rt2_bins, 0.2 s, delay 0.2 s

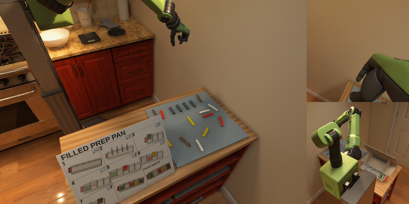R 575 -399 404, 2 21 -98, 100 -1 2, 16, tips 15 25 124, 15 69 126, 6 43 74, -10 40 66. Base. Camera 50 -1122 830, 33 64 -69, 88 -47 -1

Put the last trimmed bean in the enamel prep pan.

0 124 128 130 128 127 128 212 128 128 128 128 128 128 128 128 128 128 128 128 127 128 119
